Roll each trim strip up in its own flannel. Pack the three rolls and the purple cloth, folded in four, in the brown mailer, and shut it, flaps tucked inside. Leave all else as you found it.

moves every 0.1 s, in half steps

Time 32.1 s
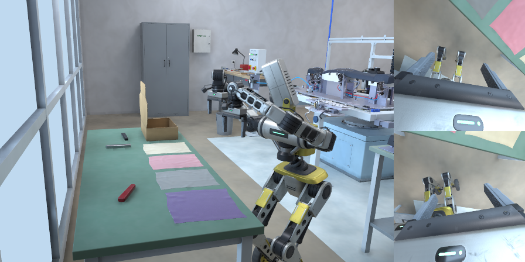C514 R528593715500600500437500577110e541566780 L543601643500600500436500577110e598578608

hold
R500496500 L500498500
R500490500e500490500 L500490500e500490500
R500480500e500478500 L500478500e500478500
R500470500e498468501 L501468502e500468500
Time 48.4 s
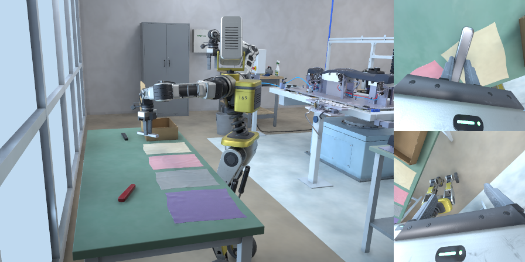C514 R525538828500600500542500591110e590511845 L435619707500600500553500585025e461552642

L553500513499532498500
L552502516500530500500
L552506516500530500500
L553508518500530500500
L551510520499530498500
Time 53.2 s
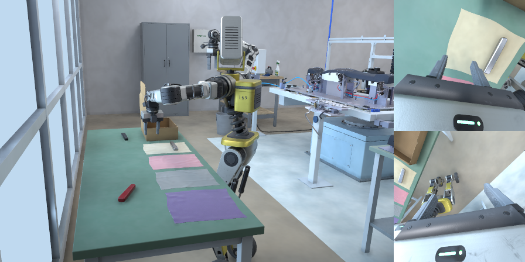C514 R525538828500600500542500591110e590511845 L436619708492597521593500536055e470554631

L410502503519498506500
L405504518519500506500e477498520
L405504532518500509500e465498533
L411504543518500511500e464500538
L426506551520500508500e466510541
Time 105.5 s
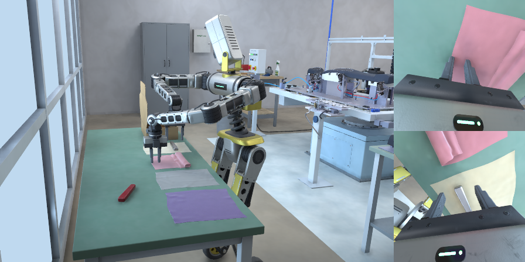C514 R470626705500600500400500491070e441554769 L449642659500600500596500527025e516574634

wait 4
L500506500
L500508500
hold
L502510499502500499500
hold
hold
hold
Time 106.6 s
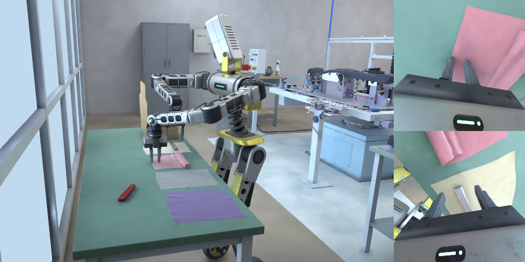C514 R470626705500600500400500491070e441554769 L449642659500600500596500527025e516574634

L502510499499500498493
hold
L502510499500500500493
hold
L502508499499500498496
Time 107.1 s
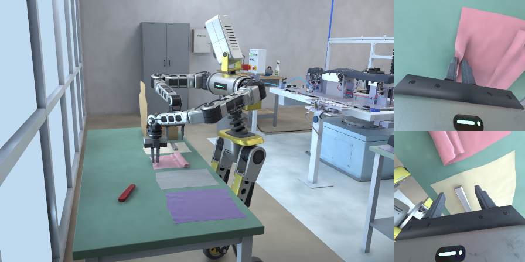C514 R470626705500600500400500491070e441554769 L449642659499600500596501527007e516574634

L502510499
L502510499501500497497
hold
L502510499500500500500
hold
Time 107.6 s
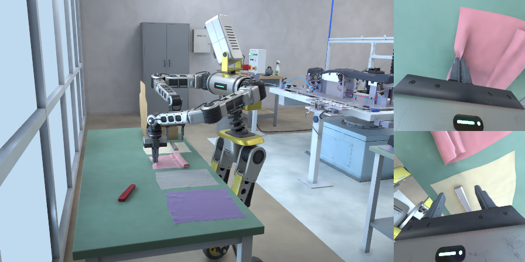C514 R470626705500600500400500491070e441554769 L449642659500600500596500526002e516574635

L502510499500500500497
hold
hold
L502510499499498498504
hold
hold
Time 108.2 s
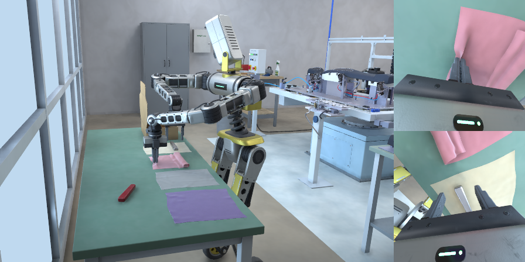C514 R470626705500600500400500491070e441554769 L449642659500600500596500527002e516574635

L502508499
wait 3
L504496501
L509488501
L511474501500502500500
L516462503501502502500
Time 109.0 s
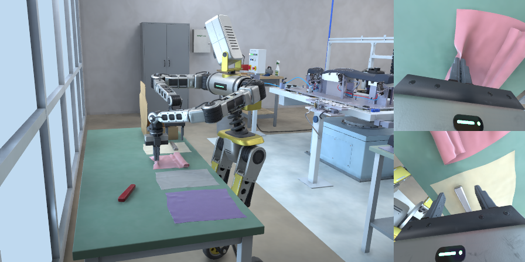C514 R470626705500600500400500491070e441554769 L451639659500600500596500526002e517573633

L519458506
L521460506499500504500
L523462507499500504500
L528464507499500504500
L529468509499500504500
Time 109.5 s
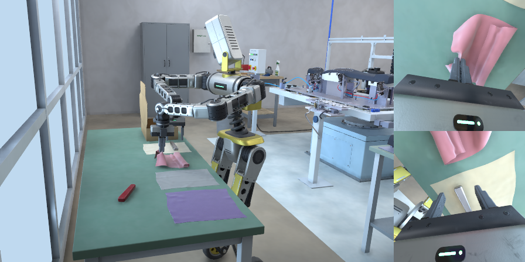C514 R470626705500600500400500491070e441554769 L458628661495600499596505526002e522569626

L530472509498500505500
L535476509498500507500
L537478510498500507500
L539482510498500507500
L540486512498500507500e524488479
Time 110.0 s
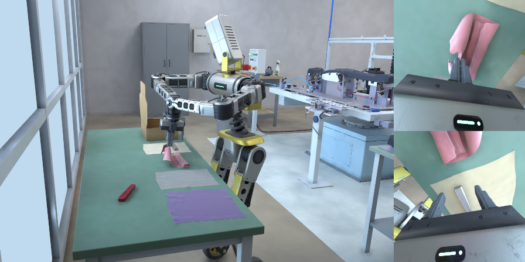C514 R470626705500600500400500491070e441554769 L467622664488599497596512526002e528567619

L542492511498500507500
L542498511498500507500
L542504511498500507500
L542504511498500507500
L542506511498500507500
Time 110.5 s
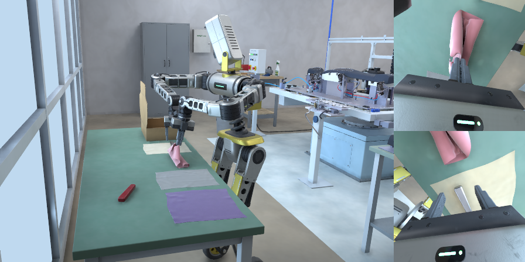C514 R470626705500600500400500491070e441554769 L479622667481598495595520526002e535566615

L542508511498500507500
L540510512498500507500
L537512510498500507500
L537520510498500507500
L537526510498500507500
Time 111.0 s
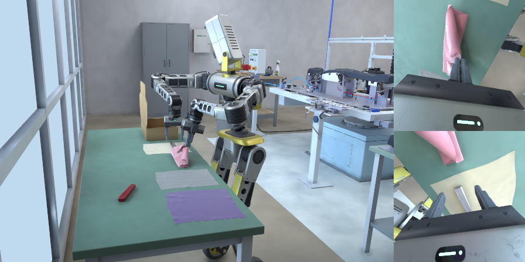C514 R470626705500600500400500491070e441554769 L489626670474596493593527526002e541570612

L533528510498500507500
L530530509498500507500
L530532507498500507500
L528532507498500507500
L526534508498500507500
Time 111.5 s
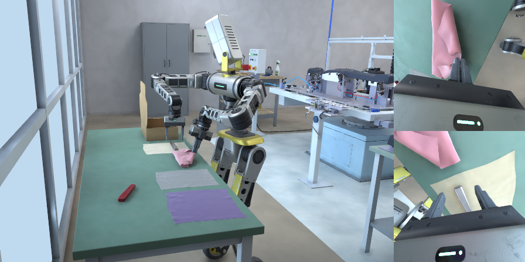C514 R470626705500600500400500491070e441554769 L497634672468594491591533525002e546576612

L522536507498500507500
L516532505498500505500
L511524502
L507512502499502503500
L502504499
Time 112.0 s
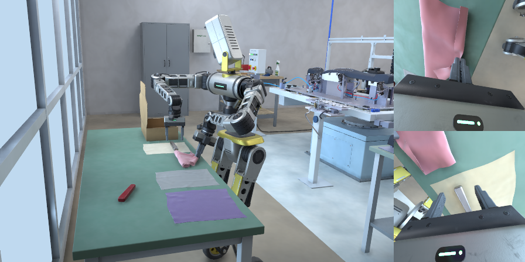C514 R470626705500600500400500491070e441554769 L501640673464593490590537524002e549580613

L500500500500500500500
hold
hold
hold
hold
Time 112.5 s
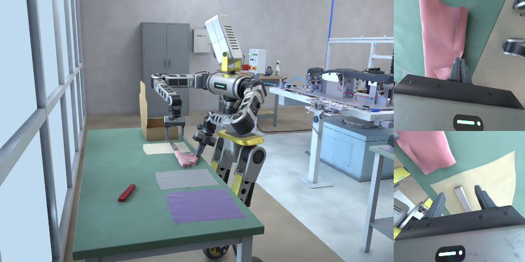C514 R470626705500600500400500491070e441554769 L501640673464593490590537524002e549581613

L500500500500500500514
hold
hold
hold
hold
hold
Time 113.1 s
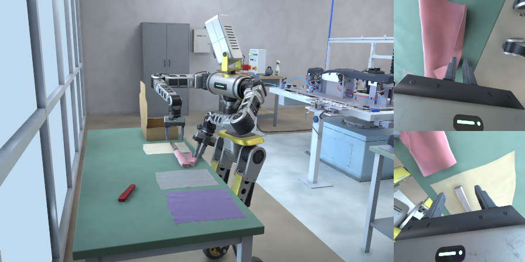C514 R470626705500600500400500491070e441554769 L501640673464593490590537524016e549581613

L510500503501500497500
L520496508502500495500
L520484508502500489500e490488497
L515474506505500484500e484476497
L505466502505500484500
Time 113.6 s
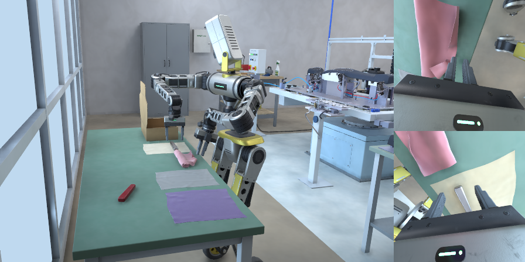C514 R470626705500600500400500491070e442554769 L505636674473596493593528525016e548578612

L495466498504500486500
L481468494502500489500
L470470491502498489500
L461474490502498489500
L458480489502500489500
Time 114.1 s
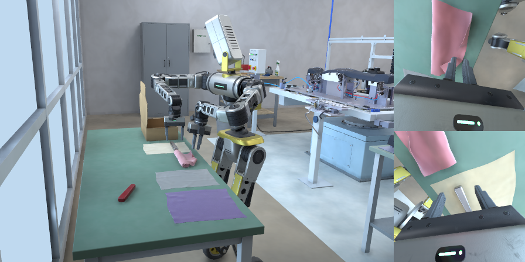C514 R470626705500600500400500491070e441554769 L498628672484599495595517526016e543572612

L461490490504502488500
L463496490505500490500
L463502490503500490500
L460502488501500491500
L458504489503500490500
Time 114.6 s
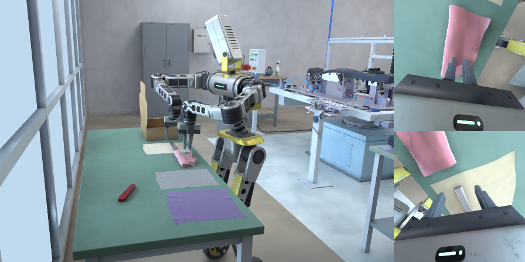C514 R470626705500600500400500491070e442554769 L487628670494600499596506526016e537570614

L460506488503500490500
L467508490501500491500
L477506493500500494500
L486502496
L496500499
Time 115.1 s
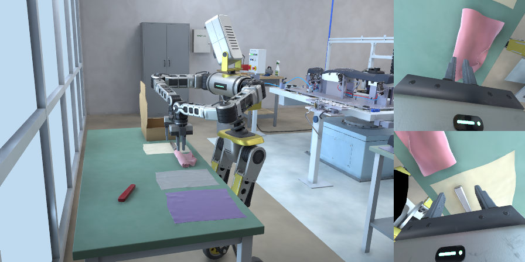C514 R470626705500600500400500491070e441554769 L480629668500600500596500526016e532570618

hold
hold
L501508502500500500534
L501518502
L501526502
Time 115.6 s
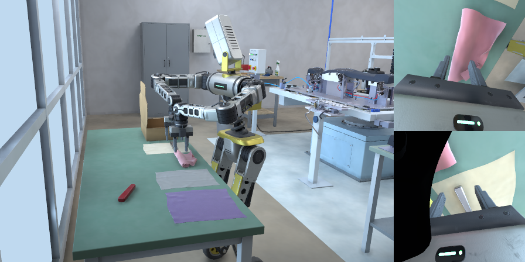C514 R470626705500600500400500491070e441554769 L480631668500600500596500526050e532571618

L500528500
L501528502
L501526502
L500524500
L500522500503500501500
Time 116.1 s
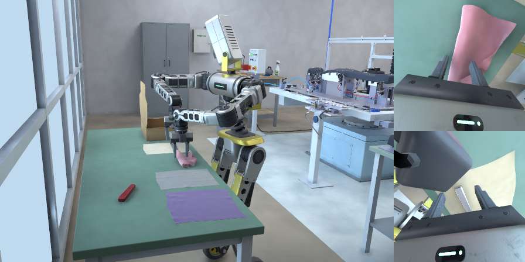C514 R470626705500600500400500491070e441554769 L481639668500600500596500526050e532575619

L500518500
L501516497
L500512500
L500508500
hold
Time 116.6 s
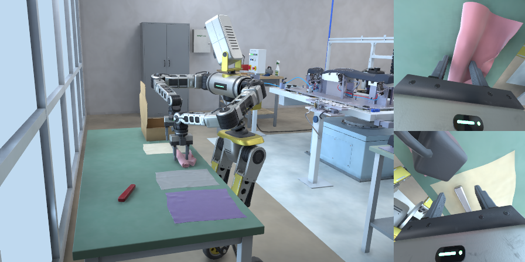C514 R470626705500600500400500491070e441554769 L481642668500600501596500526050e533577619

hold
hold
L500500500500500500493
hold
hold
L500500500500500500493
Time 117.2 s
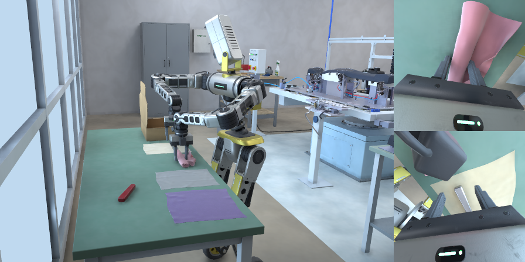C514 R470626705500600500400500491070e441554769 L481642668500600501596500526036e533577619

hold
L500500500500500500493
hold
L500500500500500500493
hold
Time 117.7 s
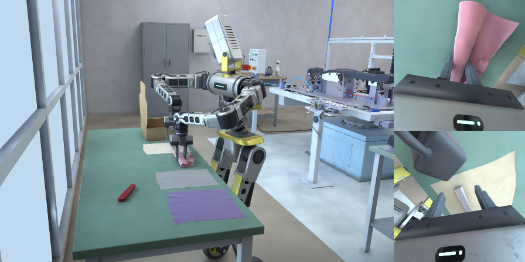C514 R470626705500600500400500491070e441554769 L481642668500600501596500526029e533577619

hold
hold
L500500500500500500493
L500500500500500500504
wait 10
L500492500
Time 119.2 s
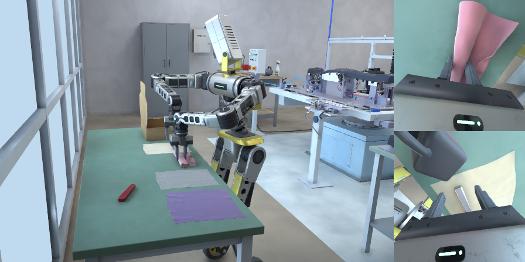C514 R470626705500600500400500491070e441554769 L481642668500600501596500526029e533576619

L498480501497500499500
L496464499
L496454499e490472497
L492450496
L488452496
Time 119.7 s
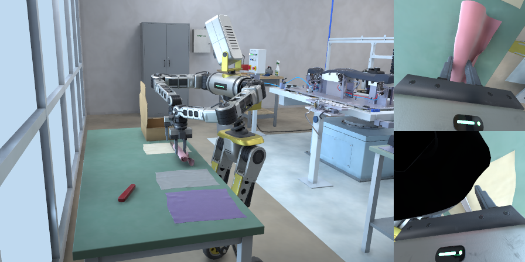C514 R470626705500600500400500491070e441554769 L480632668500600500596500526029e531571618

L482454496
L479456494
L475460494
L472464493
L468470492
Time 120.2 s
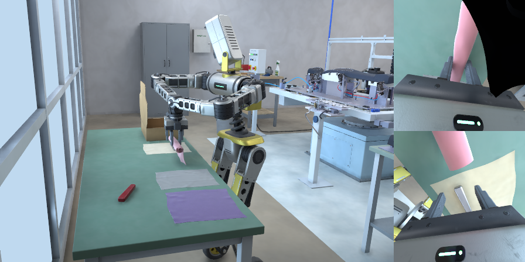C514 R470626705500600500400500491070e441554769 L474621666500600500596500526029e528566619

L463474490
L465482491
L473488495
L486494496
hold
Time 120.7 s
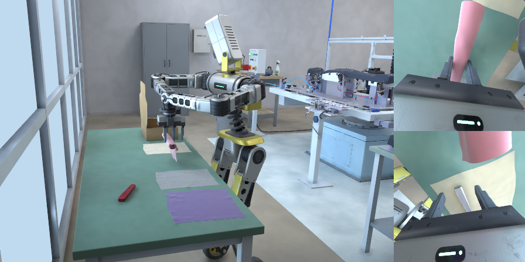C514 R470626705500600500400500491070e441554769 L466616664500600500596500526029e524563622

hold
hold
hold
hold
hold
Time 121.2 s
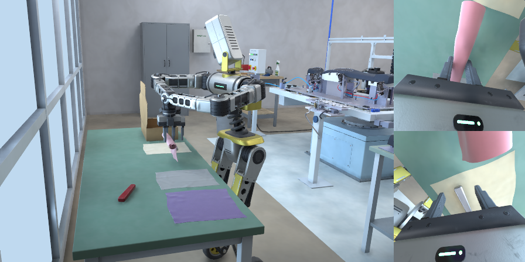C514 R470626705500600500400500491070e441554769 L466616664500600500596500526029e524563622

hold
hold
hold
hold
hold
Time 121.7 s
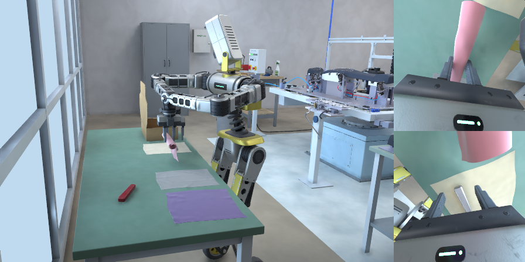C514 R470626705500600500400500491070e441554769 L466617664500600500596500526029e524564622

hold
hold
hold
hold
L498504501499498504500
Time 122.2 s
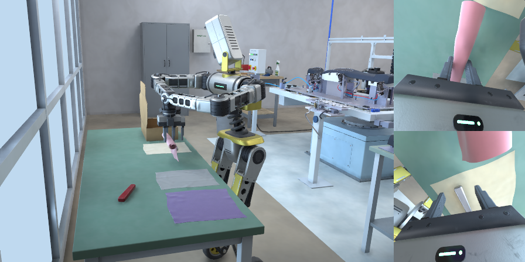C514 R470626705500600500400500491070e441554769 L466617664500600500596500527029e524564622

L497506499497498510500
L497510499496500514500
L497512497496500518500
L495514498494500521500
L495514498494500521500
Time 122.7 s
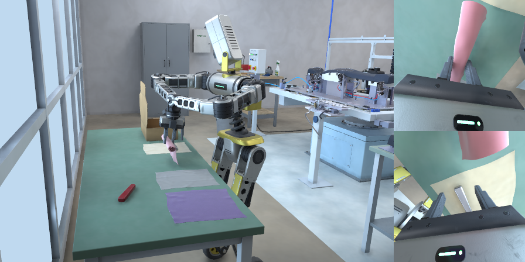C514 R470626705500600500400500491070e441554769 L465620664484599495595517527029e528565619

L497514499494500521500
L497516499494500521500
L499516498495500516500
L503518501496500512500e512504492
L512518504497500510500
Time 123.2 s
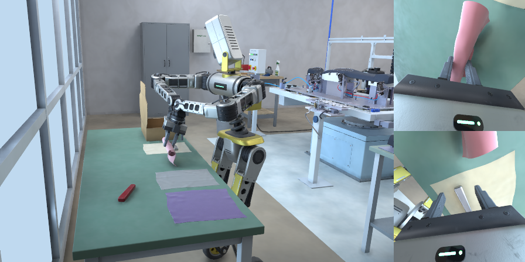C514 R470627705500600500400500491070e441554769 L465624664469595491591532526029e532568617

L521518506498500507500
L526520508500500506500
L528522507500500506500
L528522507500500500500
L527520505501500496500
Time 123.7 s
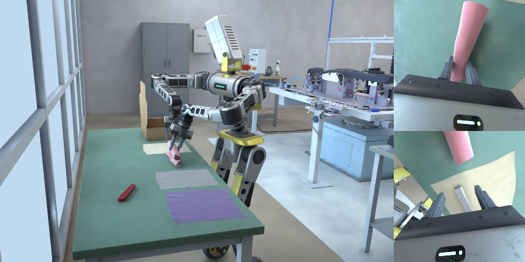C514 R470626705500600500400500491070e441554769 L472630665465593491590536526029e536571615

L526520508502500493500
L528522507501500491500
L528520507502500489500
L528518507502500489500
L528518507504500486500
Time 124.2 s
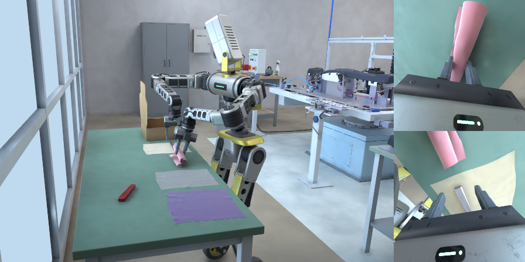C514 R470626705500600500400500491070e441554769 L479635667474596492593527526029e538574615

L529518509505500484500
L526516508506500481500
L526514508506500479500
L528514507506500479500
L528516507506500479500
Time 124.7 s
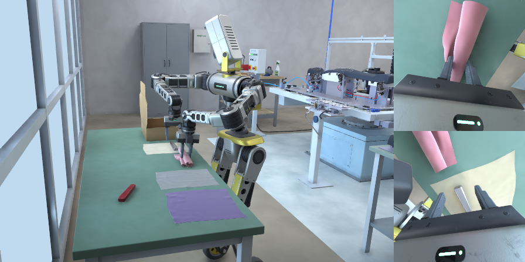C514 R470626705500600500400500491070e441554769 L487640670492600498596508527029e537575616

L521514506505500484500
L514508504504500488500
L509504501
hold
hold
L500502500
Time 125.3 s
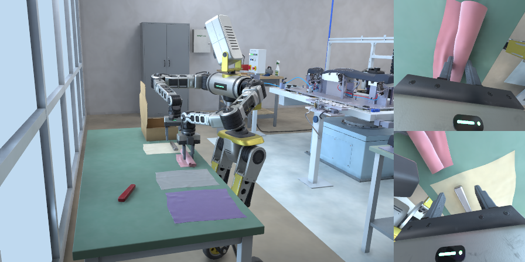C514 R470626705500600500400500491070e441554769 L490641670500600500596500527029e537576616

L500502500500500500515
hold
hold
hold
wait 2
L500486500
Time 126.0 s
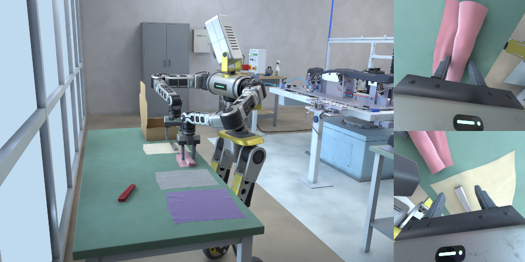C514 R470626705500600500400500491070e441554769 L490642670500600500596500527044e537576616

L500472500
L500464500499502498500
L501468502
L501480502
hold
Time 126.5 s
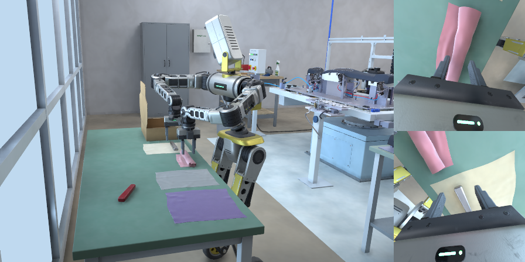C514 R470626705500600500400500491070e441554769 L490634671500600500597500526044e536573616

hold
hold
L504500501500500500493
L507500502
L507502502
L504504501500500500493
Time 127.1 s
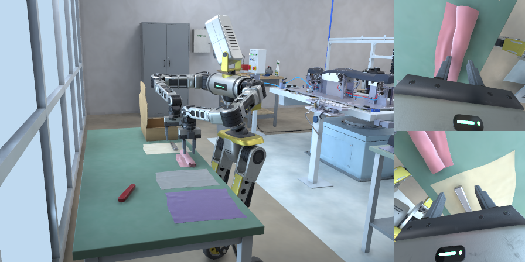C514 R470626705500600500400500491070e441554769 L491634671500600500596500526037e537573616

L504504501
L503506501501500502493
L501508502
L500508500500500500493
L500506500
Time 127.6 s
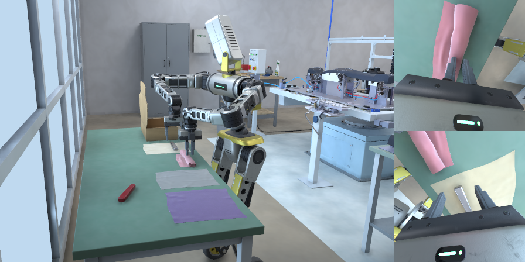C514 R470626705500600500400500491070e441554769 L492636671500600500596500526016e537574615

L500502500500500500496
hold
hold
L500502500
L500504500
L500506500
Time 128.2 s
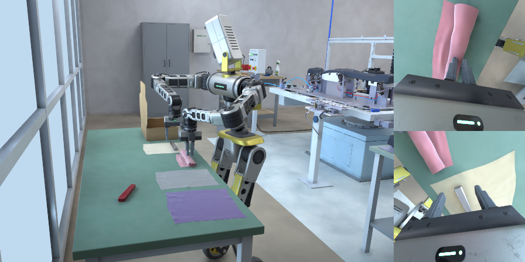C514 R470626705500600500400500491070e441554769 L492637671500600500596500526012e537575615

L500508500
L500508500
L500506500
hold
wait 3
L500506500
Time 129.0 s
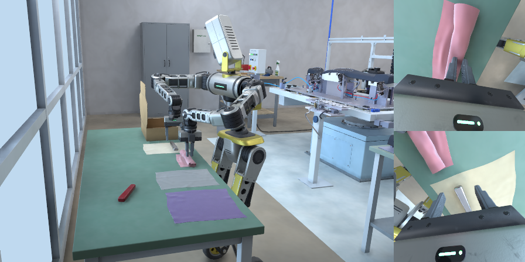C514 R470626705500600500400500491070e441554769 L491638671499600500596501526012e538575616

L496506499
L493504498
L492504496
L490504495
L490504495
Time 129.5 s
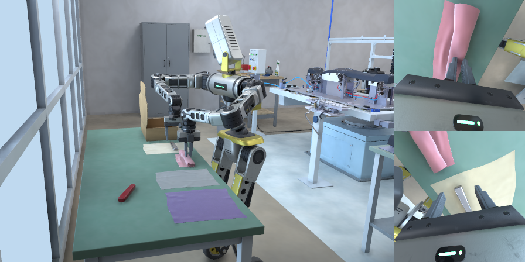C514 R470626705500600500400500491070e441554769 L490638670500600500597500526012e537575616

L490504497
L490506497
L490506497
L490504497
L490504497
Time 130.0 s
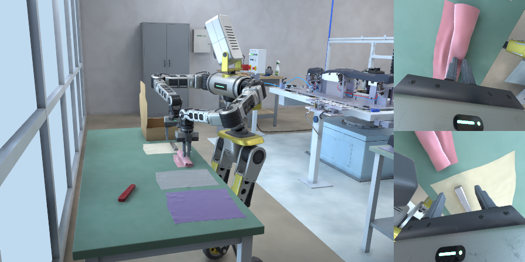C514 R470626705500600500400500491070e441554769 L487638670499600500596500526012e536575617

L490504497
L490504497
L490504497
L493506498
hold
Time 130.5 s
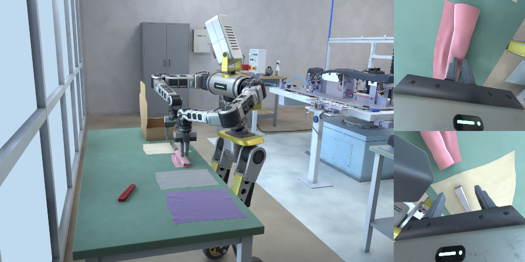C514 R470626705500600500400500491070e441554769 L485638669500600500596500526012e535575617

L499504498
hold
hold
L500498500
L498494501
L496490501
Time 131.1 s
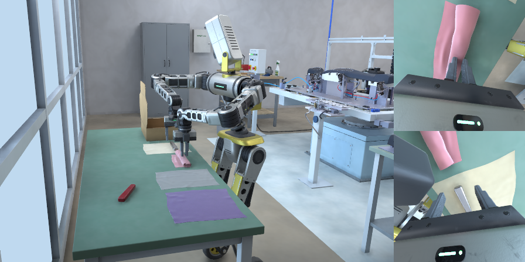C514 R470626705500600500400500491070e441554769 L485637669500600500596500526012e535574617

L495488504499500498500
L492490509
L488492515
L488496515
L491498511
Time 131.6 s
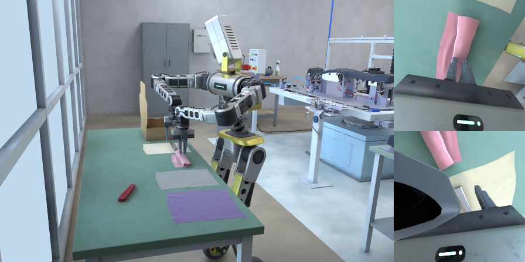C514 R470626705500600500400500491070e441554769 L482635672501600500597499526012e531574619

L496500506
hold
hold
L503500501500498500540
hold
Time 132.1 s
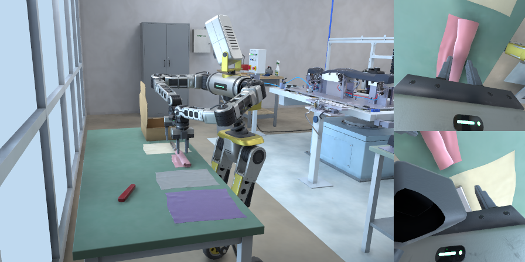C514 R470626705500600500400500491070e441554769 L482634673501600500596499527048e530574620

L503504501501500502500
L502508499
L502518499
L500524500
L500522500
